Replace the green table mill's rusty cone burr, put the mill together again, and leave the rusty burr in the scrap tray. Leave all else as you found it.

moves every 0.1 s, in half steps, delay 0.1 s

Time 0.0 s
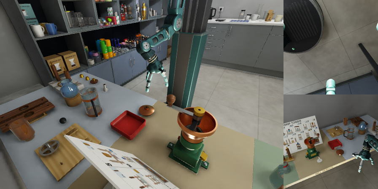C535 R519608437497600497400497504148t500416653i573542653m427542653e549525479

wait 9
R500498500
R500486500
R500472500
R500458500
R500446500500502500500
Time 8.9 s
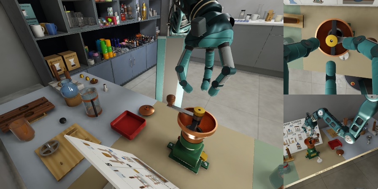C535 R538546320497595469461528588042t500471652i525515652m475515652e544520414

R501534486529522493500t500508498i491495497m509495497
R503530488528522495500t500493503i508505504m492505504
R501524492524518498500
R501520494520514498500
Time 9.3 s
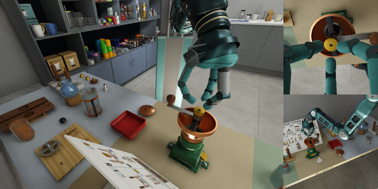C535 R539553318499600491477509597025t500478651i517510650m482510650e544515403

R500520496
R500522500502502500500
R500520502
R500512502500500500500
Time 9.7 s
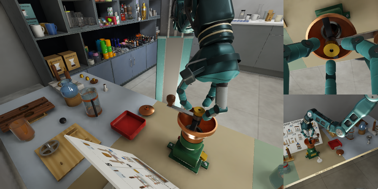C535 R539558317500600500484500599040t500472653i525514653m475514653e544513399

R500506500
hold
hold
hold
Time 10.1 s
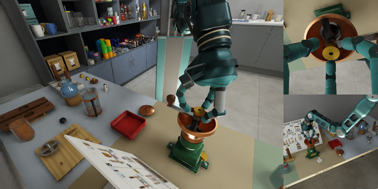C535 R539560317500600500484500599040t500472653i525514653m475514653e544513399

R500498500t500505500i495497500m505497500
R500498502
Rt500505500
Rt500505500i495497500m505497500
Rt500505500i495497500m505497500
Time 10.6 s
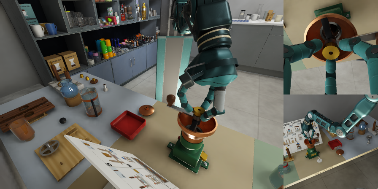C535 R539560318500600500484500599031t500476653i520512653m480512653e544513400

Rt500505500i495497500m505497500
Rt500501499i498499499m501499499
Rt500512494i484491491m515491491
R500500500t500524487i471483480m529483480
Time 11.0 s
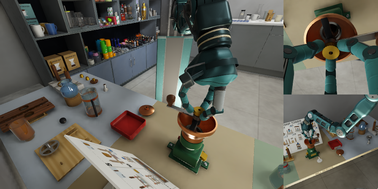C535 R539560318500600500484500599025t500479653i518510653m482510653e544513400

R500498500500492500500t500531481i463478469m537479470
R500498500500454500500
R498498500500412500500t500528483i466480473m532481475
R498498500500392500500t500523488i471483480m527485482
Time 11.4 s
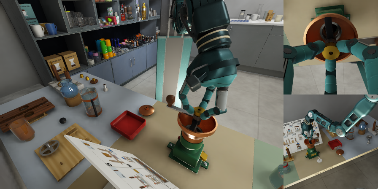C535 R539560318500600501462499592021t500481652i517510652m485509652e543512399

R498498500500388500500t500526485i468481476m530483478
R498498498500388498500t500528483i465480472m533481474
R498498498500388498500t500523487i471483479m528484480
R500498498500388500500t500508497i489494495m510494495
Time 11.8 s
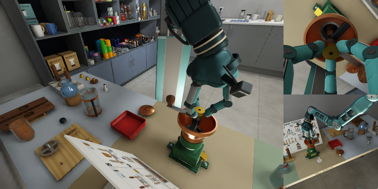C535 R539560318500600500406500534021t500481652i517510652m485509652e537505390

R500498498500396500500t500501500i499500500m501500500
R500498498502432500500t500501500
R500498500502472500500
Rt500502499
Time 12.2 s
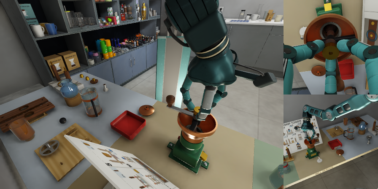C535 R539560318500600500403500475025t500479653i518510653m482510653e535491377

R500500500
hold
Rt500500499i499500499m502499499
Rt500498499i502501499m499500499
R500500500500506500500t500497499
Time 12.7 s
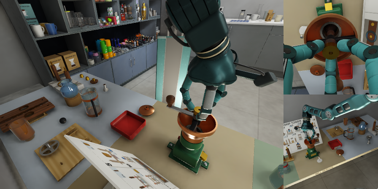C535 R539560318500600500404500474025t500479653i518511653m482510653e535490376

R500500498500542500500i502501499m499501498
R498500500500582500500t500499500i501501500
R500500502500604500500
R502500504500610500500t500501500
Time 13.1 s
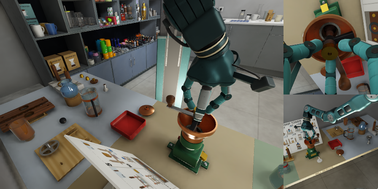C535 R538560317500600500400500504030t500476652i520512652m481511651e535497382

R502500502500612500500m500500501
R502500502500612500500
R502500500500612500500t500499500i501500500m499501501
R502500500500608500500t500500501i499500501
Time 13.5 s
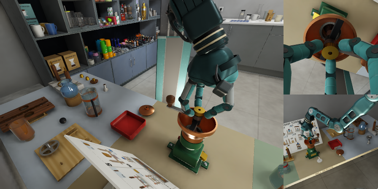C535 R539560318500600501435499576030t500477652i520512652m480511652e540509395

R500500500498574500500t500503501i497498501m503498501
Rm503498501
R500500502500468500500t500503499i495497498m505497499
R500500500502418500500t500509496i488493494m512493494
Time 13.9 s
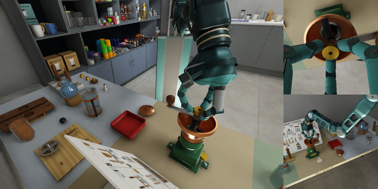C535 R539560318500600500484500599026t500479653i519511653m481511653e544513400

R498500500502394500500t500511494i486492492m513492492
R500500498500388500500t500511495
R500498498498386500500t500512495i485491492m514492493
R500498498500386498500t500516493i481489489m518489490
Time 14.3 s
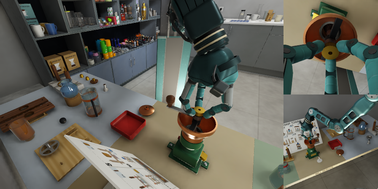C535 R539560318499600501424499565022t500480651i517510652m483510651e539508393

R500498498502388498500t500517492i479488487m520488488
R500498498502392500500t500515493i481489489m518489490
R500498498500424500500t500507497i491495496m508495496
Rt500499500i501500500m499500500
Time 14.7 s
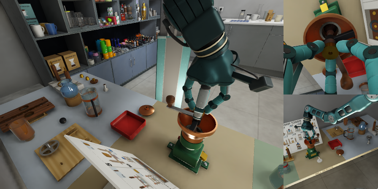C535 R539560318500600500401500488022t500480652i516510651m484509651e535494379

R500498500500526500500t500499500i501501500
R500498500502578500500t500498500i502501500m499501500
R500500502502606500500m499500500
R500500502500610500500
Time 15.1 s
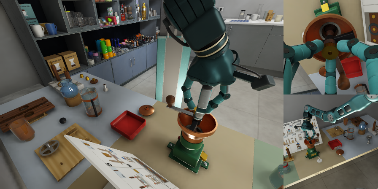C535 R538559317500600500400500501026t500478652i518510652m482511652e535497382

R500500502500610500500m500500499
R502500502500612500500
R502502500500612500500
R502502500498612500500m499501501
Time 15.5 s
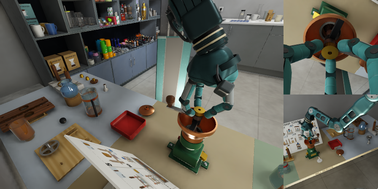C535 R538559318500600501433499574028t500477652i519511652m481511651e539509395

R502500500498580500500i499500500m500500501
R502498500t500508497i490494495m509495496
R500500500502474500500t500515494i481489490m519489490
R500500500502422502500t500517492i478487487m521488487
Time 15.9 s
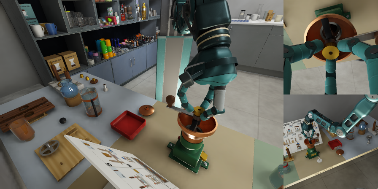C535 R539559318500600500483500599026t500478651i518510652m482511652e544513400

R500500500500396500500t500510495i485491492m513492493
R500500500500388498500t500512495i484491491m515492492
R498500500500386498500t500513494i481489489m517490490
R498500500500386500500t500516493i479488488m519489489
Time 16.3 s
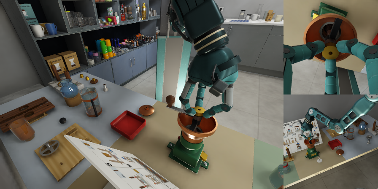C535 R539560318500600500425500566022t500480651i517510651m483510651e539508393

R500500498500390500500t500516492i479488487
R500500498500392500500t500515493i480488488
R500498500500420500500t500507497i490494495m509495496
R500498500502464500500t500499500i500500501m501500500
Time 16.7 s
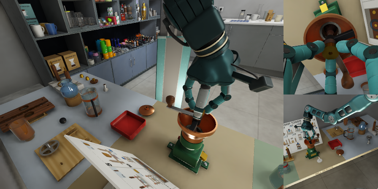C535 R539560318500600500400500490022t500480651i516509651m484510651e535494380

R500500500502520500500t500499500i501500500m499500500
R500500500500574500500t500499500
R500500502500604500500m500500499
R500500502500612500500
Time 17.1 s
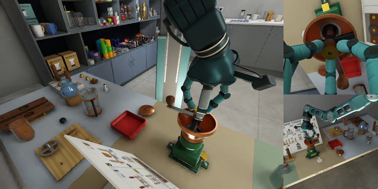C535 R539559317500600500400500499026t500478651i518510651m481511651e535496381

R500500500500612500500
R502500500500612500500
R500500500500612500500m501499500
R502500502498612500500t500499501i502501501m497502502
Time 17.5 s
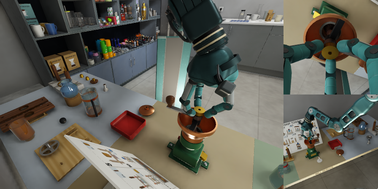C535 R539559318500600501432500573026t500478651i518510651m481511651e539509394

R502500500498582500500t500502499i497498499m502499499
R502500500500538500500t500510496i488493494m512493494
R500502500500482502500t500517492i479488488m521488488
R500502500500428502500t500514494i482489490m517490491
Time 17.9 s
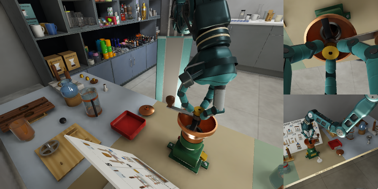C535 R539559318501600500484500599024t500479651i517510651m482510651e544513399

R500500500502396500500t500510496i486492493m513492494
R500500500502388500500t500512495i484491491m515491492
R500500500500386498500t500514494i482489490m517490491
R500500500500386498500t500516493i479488488m520489489
